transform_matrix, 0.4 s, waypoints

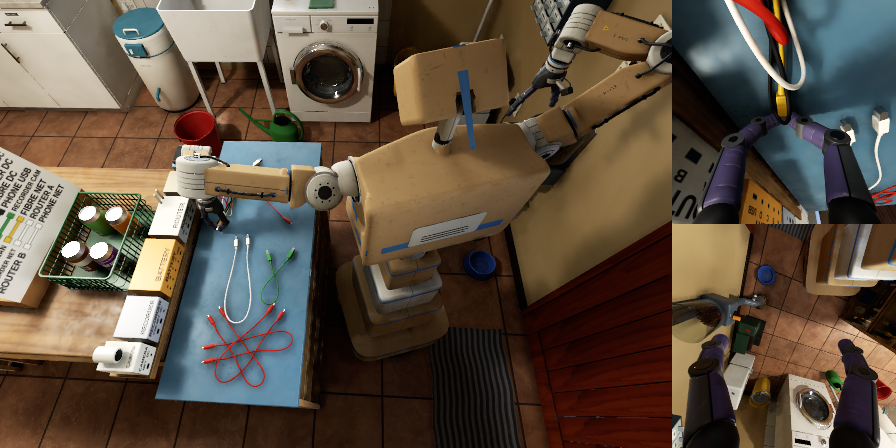R 227 -438 265, 0 0 -100, 0 100 0, 126, tips 0 -74 146, 0 74 147. L 211 639 16, -18 11 -98, -53 -85 0, 3, tips 0 10 146, 0 -10 146. Base. Camera -453 344 1077, 47 -9 -88, -24 -97 -3
right matrix: -1.000 0.001 -0.001 0.227 0.001 1.000 0.002 -0.438 0.001 0.002 -1.000 0.265; gripper: 0.126; thumb: 0.000 -0.074 0.146; index: 0.000 0.074 0.147
left matrix: 0.827 -0.531 -0.185 0.211 -0.519 -0.847 0.110 0.639 -0.215 0.005 -0.977 0.016; gripper: 0.003; thumb: 0.000 0.010 0.146; index: 0.000 -0.010 0.146
base: 0.000 0.000 0.000

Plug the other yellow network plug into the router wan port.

right matrix: -1.000 0.001 -0.001 0.227 0.001 1.000 0.002 -0.438 0.001 0.002 -1.000 0.266
left matrix: 0.771 -0.612 -0.176 0.182 -0.598 -0.791 0.130 0.652 -0.219 0.005 -0.976 0.018; gripper: 0.000; thumb: 0.000 0.004 0.144; index: 0.000 -0.001 0.143
